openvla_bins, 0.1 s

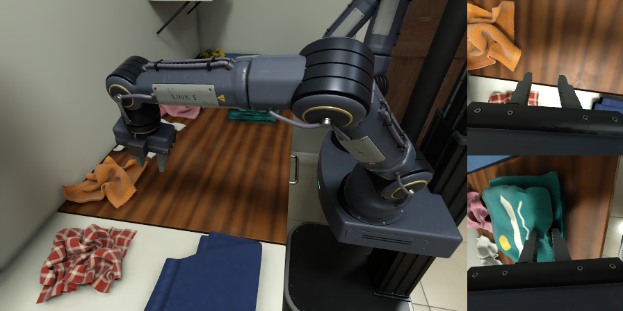R 166 -211 1081, -58 57 59, 79 57 23, 21. L -187 18 643, -9 62 78, 97 22 -6, 40. Base. Camera 1349, -3 -80 -61

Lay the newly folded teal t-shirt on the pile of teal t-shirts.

128 128 127 127 130 125 60 128 128 128 128 128 128 92 128 128 128
